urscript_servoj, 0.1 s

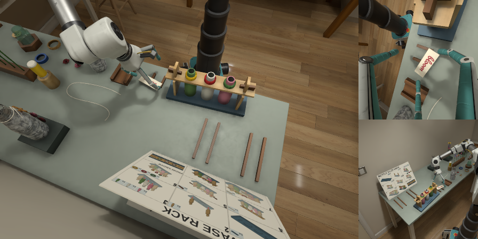R joints 86 73 -114 96 -73 75 -126, 356 -336 56, -32 24 -92, 72 -56 -40, 124, tips 0 -69 199, 59 34 200, -60 34 200. Torso joints 408. Base. Camera 846 -239 656, -41 1 -91, 7 100 -2
servoj([1.5062, 1.2714, -1.9911, 1.6686, -1.2803, 1.3066, -2.2009])
rq_move(74)
set_thumb([0.000, -0.069, 0.199])
set_index([0.059, 0.034, 0.200])
set_middle([-0.060, 0.034, 0.200])
set_torso([0.408])
set_base([0.000, 0.000, 0.0000])

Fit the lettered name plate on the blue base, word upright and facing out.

servoj([1.5006, 1.2704, -1.9931, 1.6697, -1.2824, 1.2988, -2.1992])
rq_move(73)
set_thumb([0.000, -0.068, 0.199])
set_index([0.060, 0.034, 0.200])
set_middle([-0.060, 0.035, 0.200])
set_base([0.000, 0.000, 0.0003])
